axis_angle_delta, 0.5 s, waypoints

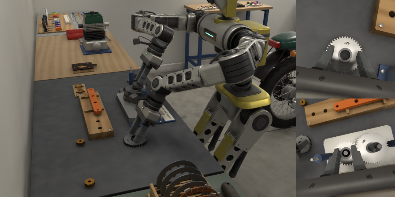R 425 32 155, 50 2 -86, 3 -100 -1, 25. L 498 242 27, 50 1 -87, 2 -100 0, 51. Base. Camera 710 1248 648, -23 -88 -42, -97 26 -1

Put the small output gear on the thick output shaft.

right position: 0.0 0.0 -2.0; rotation: 0.03 -0.32 0.95 0.1; gripper: 0.1
left position: 0.0 0.0 -0.1; gripper: 0.0
